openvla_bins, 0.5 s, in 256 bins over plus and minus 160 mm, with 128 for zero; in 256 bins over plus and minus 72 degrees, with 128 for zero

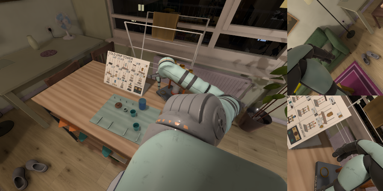R 90 -77 732, 0 69 72, -3 -72 69, 68, tips 12 -1 105, 20 79 106, 5 79 105. L -562 227 17, -1 70 72, 89 33 -31, 81, tips 13 10 103, 18 -89 104, 3 -90 105. Base. Head -63 46. Camera 699, 0 -70 -72

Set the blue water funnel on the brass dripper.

63 181 156 128 112 111 215 128 128 128 128 128 128 128 128 128 128 128 128 128 128 128 255 128 128 128 128 128 128 128 128 128 128 128 128 128 128
